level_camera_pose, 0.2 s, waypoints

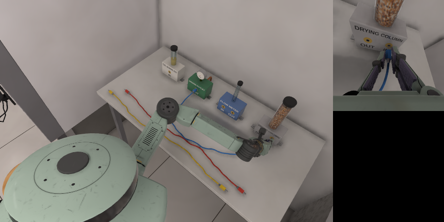R 491 966 524, 67 58 46, 71 -33 -62, 15. Base. Camera 1026, 0 80 59, 100 0 0
R623741381567558546571467438015 B500500500

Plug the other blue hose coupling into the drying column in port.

R624741383567557546571467438000
